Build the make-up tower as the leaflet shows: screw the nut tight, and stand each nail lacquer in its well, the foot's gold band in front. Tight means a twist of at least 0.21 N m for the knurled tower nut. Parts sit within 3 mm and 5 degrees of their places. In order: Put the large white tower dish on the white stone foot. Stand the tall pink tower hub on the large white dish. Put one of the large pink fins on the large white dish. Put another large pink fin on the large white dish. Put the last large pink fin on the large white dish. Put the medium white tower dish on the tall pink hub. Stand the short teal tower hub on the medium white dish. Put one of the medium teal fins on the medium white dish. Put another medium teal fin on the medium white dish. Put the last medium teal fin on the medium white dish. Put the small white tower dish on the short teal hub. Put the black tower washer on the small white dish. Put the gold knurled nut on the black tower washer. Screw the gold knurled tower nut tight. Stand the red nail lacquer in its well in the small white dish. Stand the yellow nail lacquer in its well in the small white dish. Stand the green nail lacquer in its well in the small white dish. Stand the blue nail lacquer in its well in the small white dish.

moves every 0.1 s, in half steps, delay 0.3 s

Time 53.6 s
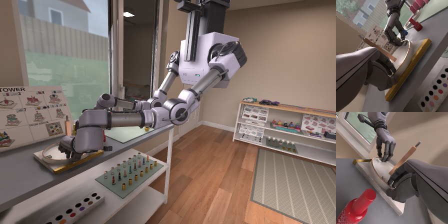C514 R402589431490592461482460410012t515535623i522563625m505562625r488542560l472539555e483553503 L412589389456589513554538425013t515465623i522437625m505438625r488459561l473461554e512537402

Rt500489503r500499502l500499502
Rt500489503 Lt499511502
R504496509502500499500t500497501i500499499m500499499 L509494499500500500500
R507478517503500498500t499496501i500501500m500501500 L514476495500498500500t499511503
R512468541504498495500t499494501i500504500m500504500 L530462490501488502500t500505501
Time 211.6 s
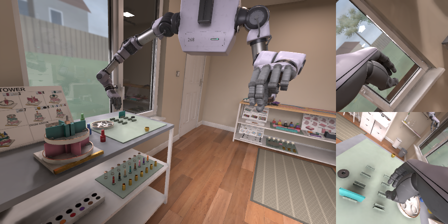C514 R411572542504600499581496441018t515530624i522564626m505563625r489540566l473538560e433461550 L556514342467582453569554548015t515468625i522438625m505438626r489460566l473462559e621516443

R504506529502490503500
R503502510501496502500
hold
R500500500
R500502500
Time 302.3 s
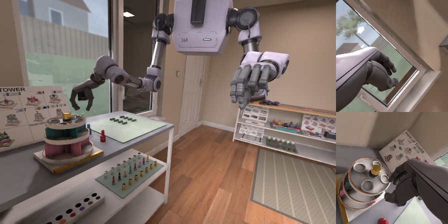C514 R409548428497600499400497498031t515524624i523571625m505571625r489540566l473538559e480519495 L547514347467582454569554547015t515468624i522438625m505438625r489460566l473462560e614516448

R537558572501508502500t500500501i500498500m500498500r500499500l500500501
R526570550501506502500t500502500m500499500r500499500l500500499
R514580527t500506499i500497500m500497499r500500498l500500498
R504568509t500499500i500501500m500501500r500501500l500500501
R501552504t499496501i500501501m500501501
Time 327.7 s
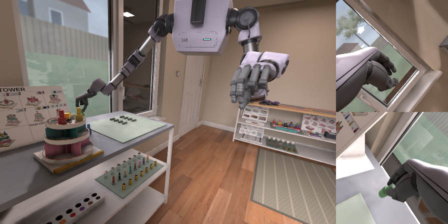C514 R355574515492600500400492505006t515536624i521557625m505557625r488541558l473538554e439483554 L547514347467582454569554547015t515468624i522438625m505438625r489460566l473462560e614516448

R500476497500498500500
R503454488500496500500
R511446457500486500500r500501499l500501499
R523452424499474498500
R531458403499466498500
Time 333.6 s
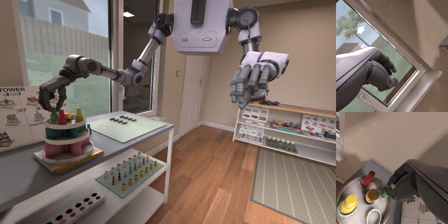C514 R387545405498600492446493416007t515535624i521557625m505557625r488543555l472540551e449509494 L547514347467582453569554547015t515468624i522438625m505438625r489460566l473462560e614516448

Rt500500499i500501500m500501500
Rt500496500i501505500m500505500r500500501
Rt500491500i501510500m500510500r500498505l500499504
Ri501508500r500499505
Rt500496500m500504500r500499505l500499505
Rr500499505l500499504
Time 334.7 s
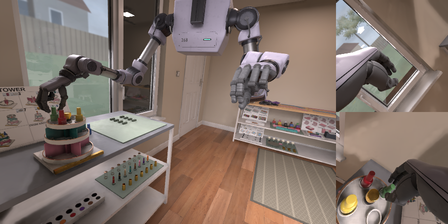C514 R387545405499600492446493416028t515525624i522568625m505568625r489541565l473538559e449509494 L547514347467582453569554547015t515468624i522438625m505438625r489460566l473462560e614516448

R501456504500502500500
R500450527501508502500
R502464558501514502500
R504498584502518499500
R505526595502522499500
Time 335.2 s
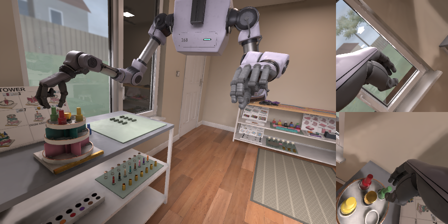C514 R387538407498600492444492418028t515525624i522568625m505568625r489540566l473538559e447508496 L547514347467582453569555547015t515468624i522438625m505438625r489460566l473462560e614516448

R505542602503524500500
R507544601501524502500
R504544601501526502500
R503542599502526499500
R504542601502524499500
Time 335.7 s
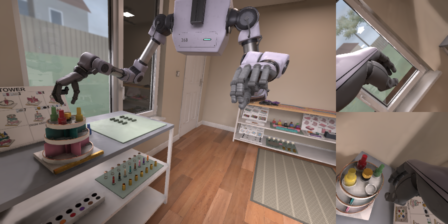C514 R388543431496600494429493430028t515525624i522568625m505568625r489540566l473538559e447506523 L548514347467582454569554547015t515468624i522438625m505438625r489460566l473462560e614516448

R504546604503524500500
R506548600501524502500
R505552592501522502500
R503570569500516500500
R501584542502510499500
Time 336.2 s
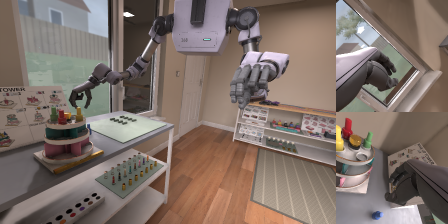C514 R389554457494600496415493447028t515525624i522568625m505568625r489540566l473538559e448496546 L547514347467582454569554547015t515468624i522438625m505438625r489460566l473462560e614516448

R503578515
R502554503
R500530500
R500512500
hold
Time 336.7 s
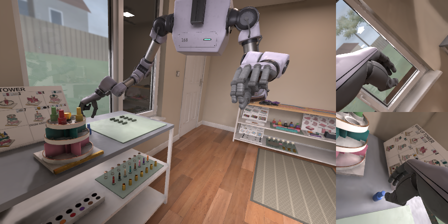C514 R390571467494600497411494454028t515525624i522568625m505568625r489540566l473538559e456501546 L548514347467582453569554547015t515468624i522438625m505438625r489460566l473462560e614516448

hold
R498514501498502501500
R498530501
R500536503
R500534503
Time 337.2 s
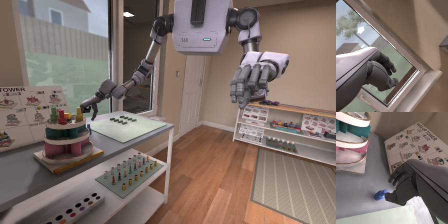C514 R390574467494600497411493454028t515525624i522568625m505568625r489540566l473538559e458502545 L547514347467582453569554547015t515468624i522438625m505438625r489460566l473462560e614516448

R498532501
R500528500
R502516499
hold
hold
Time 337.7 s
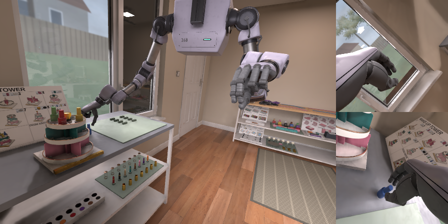C514 R390583468494600497411493455028t515525624i522568625m505568625r489540566l473538559e461506541 L547514347467582453569554547015t515468624i522438625m505438625r489460566l473462560e614516448

Rt500501500i500498500m500498500
Rt500504500i500495500m500495500
hold
Rt500504500i500495500m500495500
Rt500503500i500495500m500495500
Rt500503500i500495500m500495500
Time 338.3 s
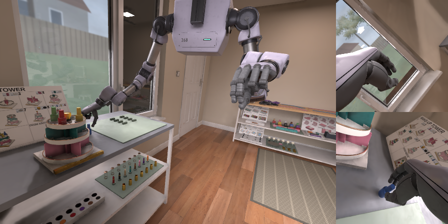C514 R390583467494600497411493455023t515527624i522565625m505565625r489540566l473538559e461507540 L547514347467582453569554547015t515468624i522438625m505438625r489460566l473462560e614516448

Rt500503500i500495500m500495500
Rt500503500i500495500m500495500
Rt500504500i499494500m500495500
Rt501505499i500497499m500498499
Rt502517494i499492496m500493496r500500497l500500498
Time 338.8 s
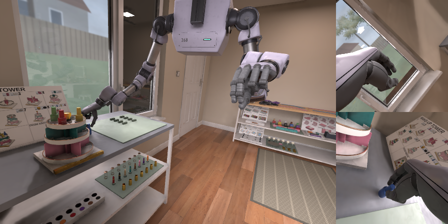C514 R390583468494600497411493455011t515531624i521558626m505558625r489540566l473538559e461507540 L547514347467582453569554547015t515468624i522438625m505438625r489460566l473462560e614516448

R500502500t503528489i499488494m500488493
Rt504529487i499486493m500487492r500500497l500500497
Rt503529487i499484493m500485492r500500497
R500496500l500500498
R500482500t503528488i499484494r500500497l500500498
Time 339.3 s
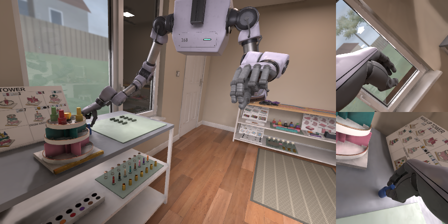C514 R390583467494600497411493455006t515534624i521556625m505556625r489540563l473538557e461507540 L547514347467582453569554547015t515468624i522438625m505438625r489460566l473462560e614516448

R500466500r500500497l500500498
R500458500
R500462500t504528488r500501497l500501498
R500476500
R500490500
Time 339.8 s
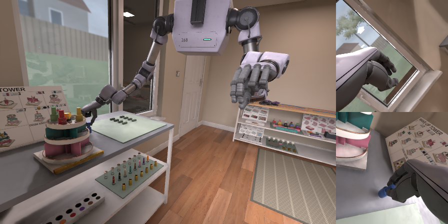C514 R390579467493600497411493455006t514535624i521556625m505556625r489540559l473538554e459504543 L547514347467582454569554547015t515468624i522438625m505438625r489460566l473462560e614516448

Rr500501499l500501498
hold
R500498497500498500500
R501482484500492500500
R502464469500486500500
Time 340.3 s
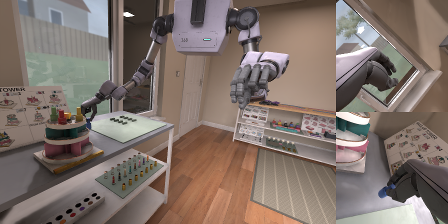C514 R390574468494600497411493455006t515535624i521556625m505556625r488542556l472540551e458502545 L547514347467582453569554547015t515468624i522438625m505438625r489460566l473462560e614516448

R504442450500480500500
R506428436500474500500
R505420429498470501500
R505420429498468501500
R507418428500468500500
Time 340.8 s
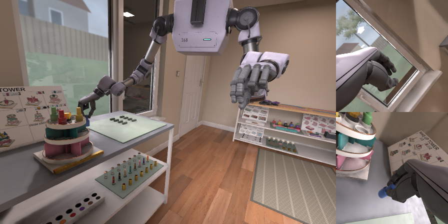C514 R391564458494600496418493443006t515535624i521556625m505556625r488542556l472540551e453501544 L548514347467582453569554547015t515468624i522438625m505438625r489460566l473462560e614516448

R507418428500468500500
R507418425500468500500
R508426423500470500500
R512454415500480500500
R517482411500488500500
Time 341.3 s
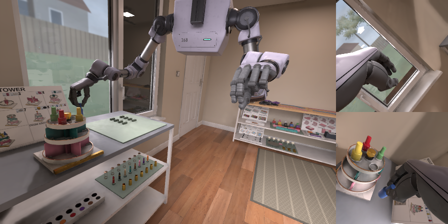C514 R393543440494600494438492422006t515535624i521556625m505556625r488542556l472540551e443498537 L547514347467582453569554547015t515468624i522438625m505438625r489460566l473462560e614516448

R518502423
R513508443
R504508472
R501504492
hold
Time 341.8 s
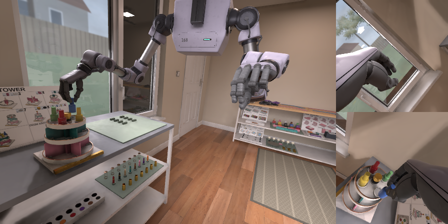C514 R396538420495600493446492416006t515535624i521556625m505556625r488542556l472540551e449509513 L547514347467582453569554547015t515468624i522438625m505438625r489460566l473462560e613516448

hold
R501506502497498500500
R500512503494498499500
R500516503
R500514500
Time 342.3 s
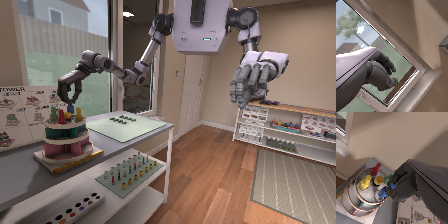C514 R396539419495600493447491416006t515535624i521556625m505556625r488542556l472540551e450510512 L547514347467582453569554547015t515468624i522438625m505438625r489460566l473462560e614516448

R500512500
R500514500
R498516501
R500518500
R500512500
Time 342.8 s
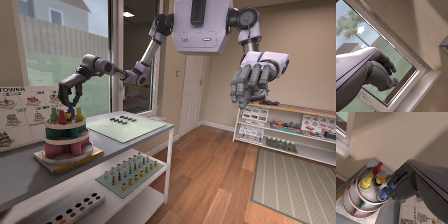C514 R396542419495600491447490416006t515535624i521556625m505556625r488542556l472540551e451510513 L547514347467582453569554547015t515468624i522438625m505438625r489460566l473462560e614516448

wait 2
Rt502515495i499492497m500492496
Rt499500500i500499500m500499500
Rt500499500i500501500m500501500
hold
Rt500500499i500501500m500501500
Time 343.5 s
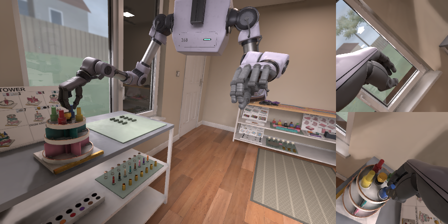C514 R396545419495599491447490416008t514534624i521556626m505556625r488542556l472540551e452511513 L547514347467582453569554547015t515468624i522438625m505438625r489460566l473462560e614516448

Ri500501500m500501500
Rt500496500i500505500m500505500
Rt500491500i501512499m500511499r500499505l500499504
Rt501492501m500511499l501498505
Rt501496501i501506500m500506500r500500506l501498506
Rt500500501i500501500m500501500r500499505l500499505
Ri500499500r500499504
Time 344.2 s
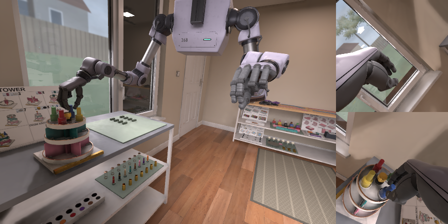C514 R396545419495599491447490416024t514526624i522566625m505566625r488541559l473539553e452511513 L547514347467582453569554547015t515468624i522438625m505438625r489460566l473462560e614516448

Rt500501500m500499500r500499503
hold
hold
R503478500
R510456497498498501500
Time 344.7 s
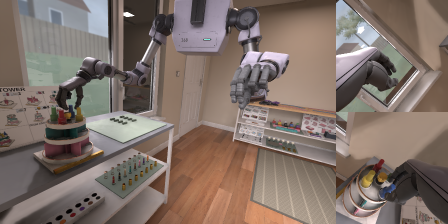C514 R396545419495599491447490416028t515525625i522569625m505569625r489540566l473538559e452511513 L547514347467582453569554547015t515468624i522438625m505438625r489460566l473462560e614516448

R535446484490488507500
R566452472484478512500
R586456465481472514500
R587458464478472514500
R585458463476472515500
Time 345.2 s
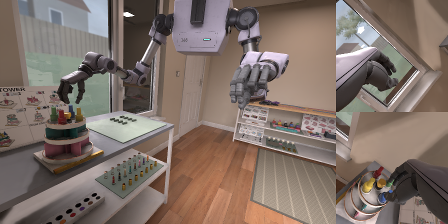C514 R403535416492598485454483413028t515525625i522569625m505568625r489540566l473538559e454512514 L547514347467582454569554547015t515468624i522438625m505438625r489460566l473462560e614516448

R587460464479472515500
R587458464479472515500
R586456462478470514500
R583460464478470514500
R581462466478472514500
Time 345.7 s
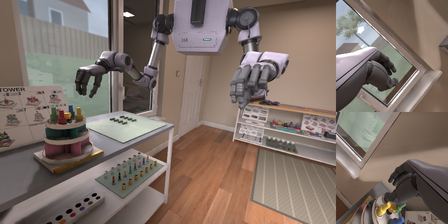C514 R425524406484592464481461410028t515525625i522569625m505568625r489540566l473538559e474518511 L547514347467582453569554547015t515468624i522438625m505438625r489460566l473462560e614516448

R568470471483478510500
R550476476486484508500
R523488488494490505500
R509496496
hold
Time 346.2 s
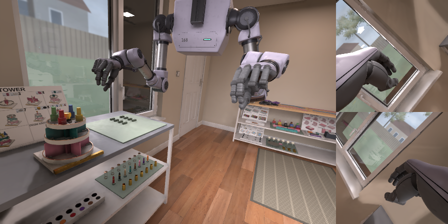C514 R443515397484583446504446416028t515525625i522569625m505568625r489540566l473538559e491519503 L548514347467582453569554547015t515468624i522438625m505438625r489460566l473462560e614516448

hold
hold
hold
hold
hold
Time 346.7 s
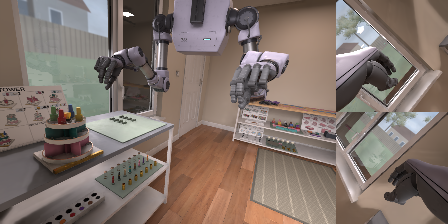C514 R445514396485582445506445417028t515525625i522569625m505568625r489540566l473538559e492519503 L547514347467582453569554547015t515468624i522438625m505438625r489460566l473462560e614516448

hold
hold
hold
hold
hold
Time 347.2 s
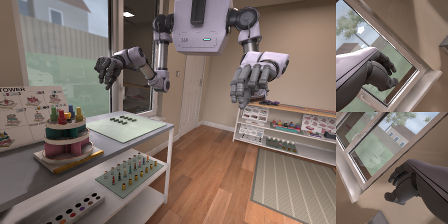C514 R445514396485582445506445417028t515525625i522569625m505568625r489540566l473538559e492519503 L547514347467582453569554547015t515468624i522438625m505438625r489460566l473462560e614516448

done
